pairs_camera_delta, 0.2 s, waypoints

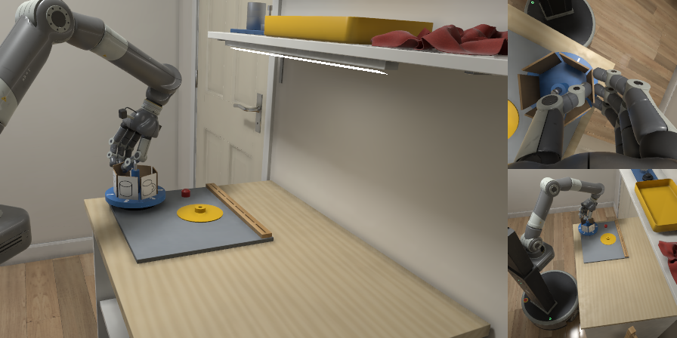R -392 -17 1405, -45 89 3, -73 -39 56, 0, tips 0 -13 176, 30 9 178, 0 10 178, -30 9 178. Base. Camera 541, 5 -95 -29

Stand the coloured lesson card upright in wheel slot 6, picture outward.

position x=+1 y=+3 z=+2 rotation rx=-1.3 ry=-0.2 rz=+0.5 grip=+1 thumb thumb_x=+0 thumb_y=+5 thumb_z=-2 index index_x=+0 index_y=-4 index_z=-2 middle middle_x=+0 middle_y=-2 middle_z=-1 ring ring_x=+0 ring_y=-3 ring_z=-1 | base forward=+0 left=+0 turn_left=+0.0
